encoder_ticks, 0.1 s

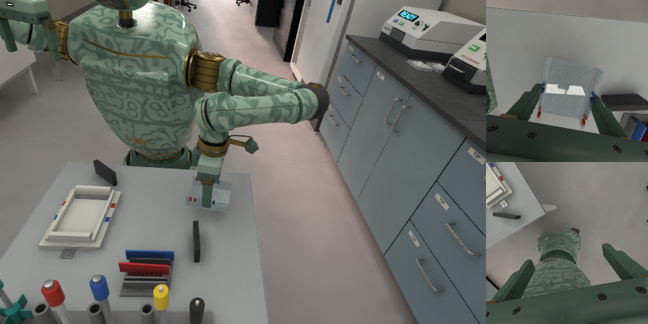R joints 140 40 -67 124 -97 138 -135, 340 -153 277, 0 0 -100, 0 -100 0, 110. L joints 120 78 -94 126 -123 115 -73, 445 349 67, 1 0 -100, 99 13 1, 78. Torso joints 142. Base. Camera 955 480 559, -79 -10 -60, -22 97 13
3636,2502,1288,3463,947,3618,509,110,3416,2937,977,3479,651,3357,1217,78,142,0,0,2048

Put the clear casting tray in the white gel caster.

3636,2502,1288,3463,947,3618,508,110,3429,2837,994,3450,674,3370,1136,75,142,0,0,2048
